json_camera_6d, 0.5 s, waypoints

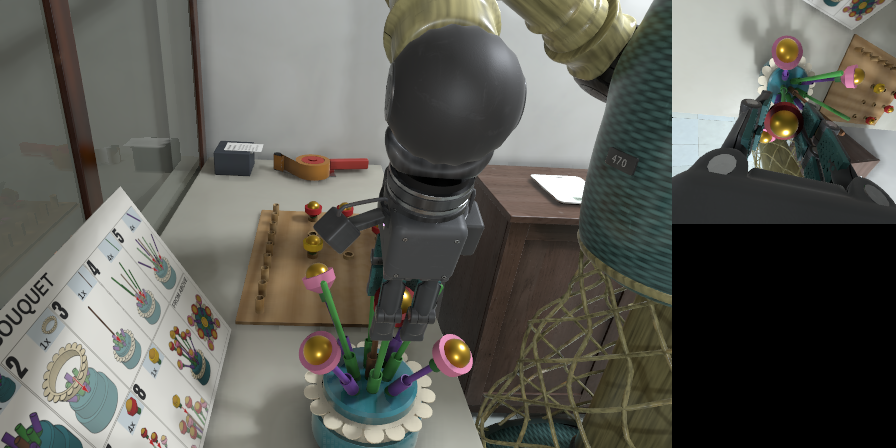R 59 79 466, -7 70 72, -1 -72 70, 40. Base. Camera 1324, 6 -89 -45
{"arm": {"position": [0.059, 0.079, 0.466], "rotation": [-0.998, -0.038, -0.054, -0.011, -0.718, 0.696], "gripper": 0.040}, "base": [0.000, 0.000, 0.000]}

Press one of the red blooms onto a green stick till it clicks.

{"arm": {"position": [0.059, 0.086, 0.473], "rotation": [-0.998, -0.037, -0.054, -0.011, -0.718, 0.696], "gripper": 0.030}, "base": [0.000, 0.000, 0.000]}
